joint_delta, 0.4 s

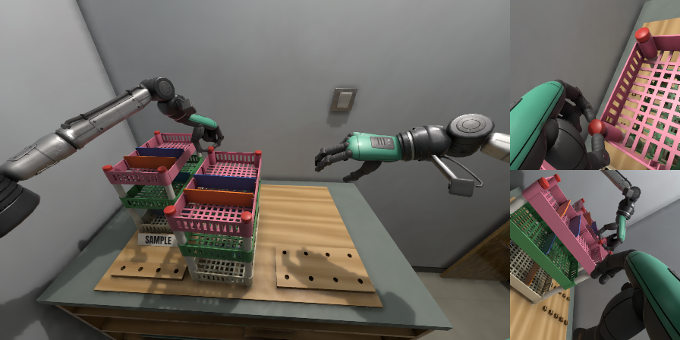R joints 41 95 -35 118 143 -43 -78, 433 -245 1196, 45 30 -84, 17 90 41, 70, tips 15 4 124, 23 89 125, 6 89 125, -10 41 66, -21 39 59. L joints 89 29 -69 67 88 -71 -13, 616 86 1179, 0 0 -100, -66 75 0, 8, tips 18 -30 107, 18 -62 108, 6 -45 63, -10 -43 56, -22 -42 51. Torso joints 363. Base. Camera 101 -9 1440, 83 -9 -56, -10 -99 0

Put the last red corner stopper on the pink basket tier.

R500500500500499500501501t500500500i500500500r500500500l500500500 L492502499504497506499492t500496498i501507497m500500500r500500501l500500500 B500500500
